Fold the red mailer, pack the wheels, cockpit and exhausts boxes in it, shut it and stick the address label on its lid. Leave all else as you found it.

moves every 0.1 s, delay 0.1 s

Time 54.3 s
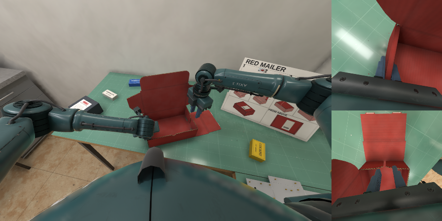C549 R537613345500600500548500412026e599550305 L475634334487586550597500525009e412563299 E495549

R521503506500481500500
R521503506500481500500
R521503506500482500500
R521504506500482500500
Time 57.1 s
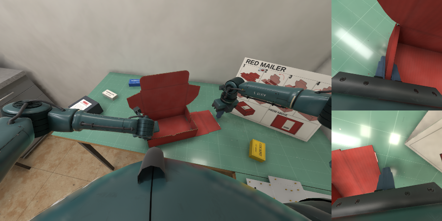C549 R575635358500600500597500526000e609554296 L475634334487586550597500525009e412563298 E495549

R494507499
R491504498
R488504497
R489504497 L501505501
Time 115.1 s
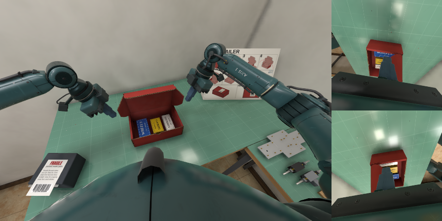C549 R526597353467594490534502406000e593563304 L447598328533594509479498598000e376546270 E495549

R493497508504488501540 L501496510504511501540
R492496511505485501540 L501495513505514501540
R492495510505485502540 L501496513505515502540
R492495510506486502538 L502496513505515502540
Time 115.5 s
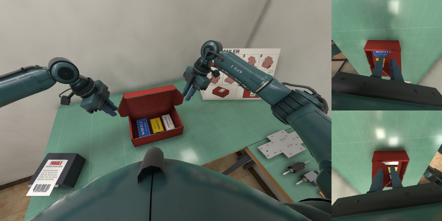C549 R523595356467594490550508413025e590561307 L448596332533594509495492600023e377546272 E495549

R492496510506486502500 L502496513505514502500
R492496510505486501500 L501496513505514501500
R492496509505486501500 L501496512505513501500e505495508
R495497506503491501500 L501497507503508501500e504496506
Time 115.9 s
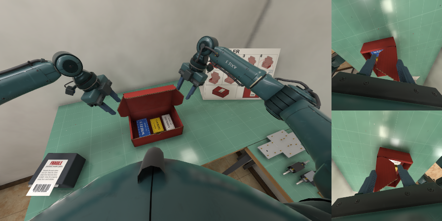C549 R520593361467594490568516428058e584559310 L449594339533594509518484597058e380545277 E495549

hold
L500500500501501500500
hold
hold
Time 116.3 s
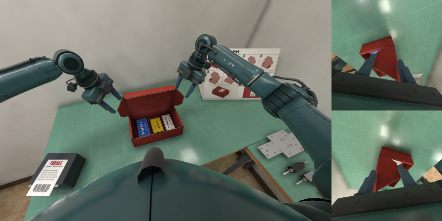C549 R519593361467594490570517430058e584559311 L449594339533594510522483596058e380545278 E495549

R490500499 L510500505
R480500496 L519500508
R478500493 L522500506
R483500490 L519500500
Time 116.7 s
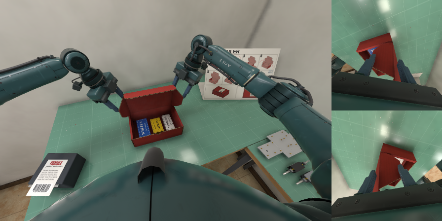C549 R514593360467594490570517430058e581559311 L454594341533594510521483596058e383545281 E495549

R488500489 L516500497
R492500489 L513500495
R497501490 L509501493
R501502489 L505502490
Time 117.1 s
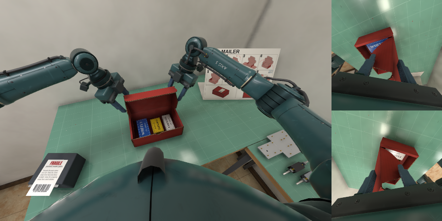C549 R510593355467594490570517430058e581560311 L460594339533594510522483596058e386546284 E495549

R503506486 L504506487
R505511484 L504512484
R505519483 L505520483
R505525484 L505526483e497507495
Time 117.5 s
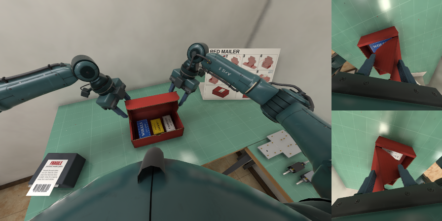C549 R511597350467594490570517430058e584562309 L461597334533594510521482596059e385547282 E495549

R504528486 L504529486
R503526489 L503527489
R501517494 L502518494
R500508498
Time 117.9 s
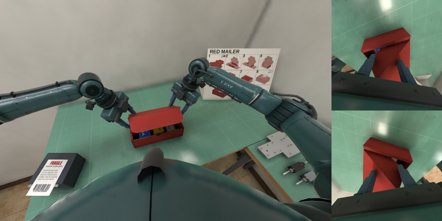C549 R513607345467594490570517430058e589568305 L463607329533594510521482596059e383550280 E495549

hold
hold
R502492503500500500531
R505482506500501499500
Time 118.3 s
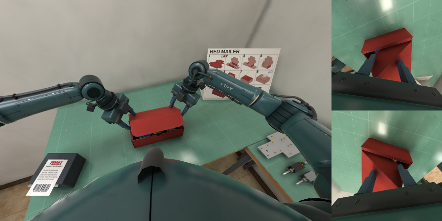C549 R513607345467594490570517430060e589568305 L463608329533594510521482596059e383551280 E495549

R506474506499503498500
R506473502497506497500
R504479496495511495500
R501486491495514493500
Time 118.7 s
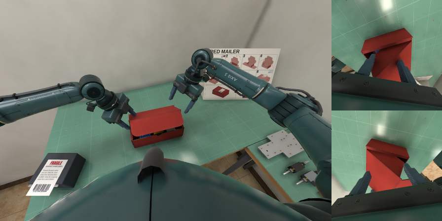C549 R515597346469595490565513426089e589564306 L463608329533594510521482596059e383551280 E495549

R499490488494515493500
R499491487494516493500
R499491487494516493500
R498492487494515493500
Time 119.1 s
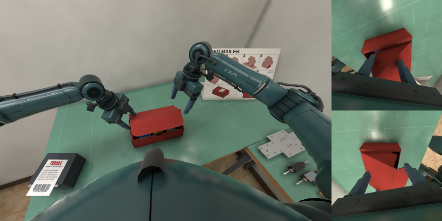C549 R515592340477597488545499411089e588561308 L463608329533594510521482596059e383551280 E495549

R495493487494514493500
R490496485495512494500e493490506
R479503484497508497500
R470511484499504499500
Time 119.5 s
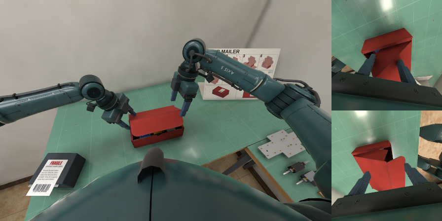C549 R512591335483597485529490405089e585559310 L463608329533594510521482596059e383551280 E495549

R473519487
R483523492 L500501501499499500500
R493522496 L496501503497493502500
R497516499 L492502505495486505500
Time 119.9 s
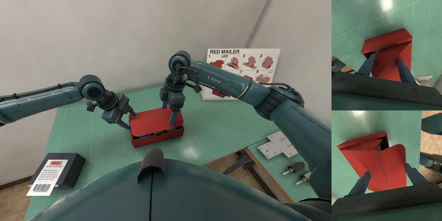C549 R502599330483597485527490404089e579562311 L463608329533594510520483597059e384551280 E495549

R500509500 L490502507494483506500
R500505500499500500500 L491500507494483505500
L491500506494483505500
L490501506494483506500
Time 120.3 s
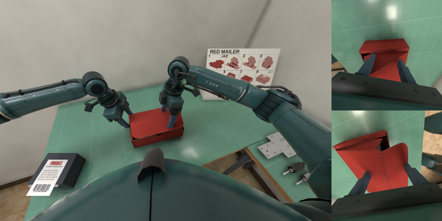C549 R502602330482597485527490404089e579564311 L459609331523597508497493600058e385550282 E495549

L490501506494483506500
L491503505494484505500
L497513504496490503500
L502523502
